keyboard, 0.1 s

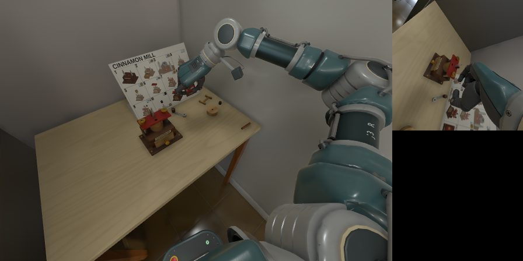R -28 324 452, -15 93 34, -89 2 -45, 11, tips 18 28 106, 17 66 107, 6 43 74, -10 40 66, -22 39 60. Base. Camera 554, 0 77 64, 100 0 0

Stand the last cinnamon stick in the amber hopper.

> d18 f15 w2 k2 q7 l2
